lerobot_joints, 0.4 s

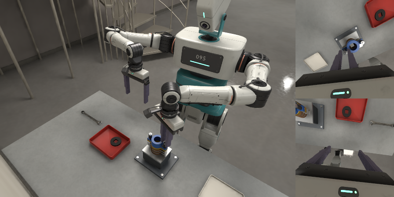R joints 105 61 -91 124 -77 95 -109, 361 -241 1037, 0 0 -100, -12 -99 0, 116. L joints 97 9 -91 67 -83 93 -149, 531 24 1017, 0 0 -100, -45 -89 0, 22. Torso joints 395. Base. Camera 1011 228 1671, -66 -41 -63, -53 85 1
{"right_j1.pos": 105.1, "right_j2.pos": 60.7, "right_j3.pos": -91.5, "right_j4.pos": 124.5, "right_j5.pos": -77.4, "right_j6.pos": 95.3, "right_j7.pos": -108.9, "right_grip.pos": 90, "left_j1.pos": 97.4, "left_j2.pos": 8.6, "left_j3.pos": -91.4, "left_j4.pos": 66.8, "left_j5.pos": -83.2, "left_j6.pos": 92.7, "left_j7.pos": -148.7, "left_grip.pos": 17, "t1.pos": 395.2, "forward.pos": 0.0, "left.pos": 0.0, "turn_left.pos": 0.0}

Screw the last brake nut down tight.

{"right_j1.pos": 105.1, "right_j2.pos": 60.7, "right_j3.pos": -91.4, "right_j4.pos": 124.5, "right_j5.pos": -77.3, "right_j6.pos": 95.4, "right_j7.pos": -108.9, "right_grip.pos": 90, "left_j1.pos": 99.0, "left_j2.pos": 8.5, "left_j3.pos": -93.9, "left_j4.pos": 66.8, "left_j5.pos": -80.9, "left_j6.pos": 91.3, "left_j7.pos": -131.0, "left_grip.pos": 16, "t1.pos": 394.4, "forward.pos": 0.2, "left.pos": -0.1, "turn_left.pos": 0.0}
